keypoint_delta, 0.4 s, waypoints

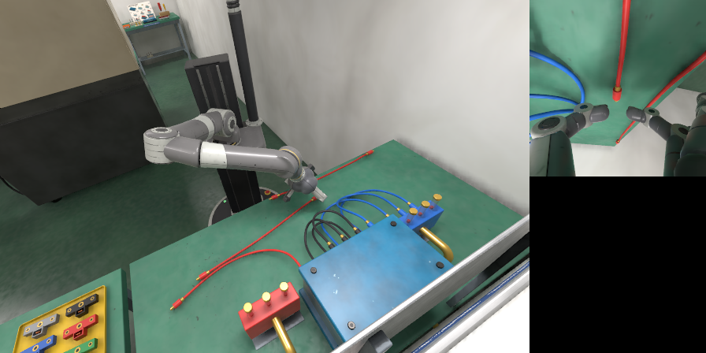R 106 758 660, 37 89 28, -61 0 79, 25, tips 0 -25 158, 30 125 157, 0 23 160, -30 125 157. Base. Camera 811, -9 70 71, 99 12 0

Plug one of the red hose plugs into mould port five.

R498550498502501495497501503t500500500i500500500m500500500r500500500 B500500500
